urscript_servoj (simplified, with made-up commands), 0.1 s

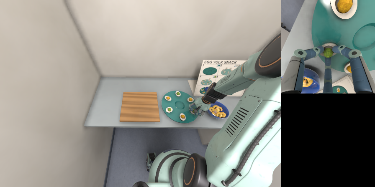R joints 29 28 123 6 24 -44, 349 -200 -9, 1 0 -100, 99 16 1, 26, tips 0 -21 146, 18 10 146, -18 10 146. Torso joints 310. Base. Head 0 54. Camera 42 210 642, 58 0 -81, 0 -100 0
servoj([0.5081, 0.4936, 2.1487, 0.1129, 0.4128, -0.7656])
rq_move(208)
set_thumb([0.000, -0.021, 0.146])
set_index([0.018, 0.010, 0.146])
set_middle([-0.018, 0.010, 0.146])
set_torso([0.310])
set_base([0.000, 0.000, 0.0000])
set_head([0.0005, 0.9499])

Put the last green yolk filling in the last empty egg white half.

servoj([0.5081, 0.4935, 2.1493, 0.1130, 0.4117, -0.7656])
rq_move(184)
set_thumb([0.000, -0.028, 0.146])
set_index([0.024, 0.014, 0.146])
set_middle([-0.023, 0.013, 0.146])
set_head([-0.0017, 0.9497])
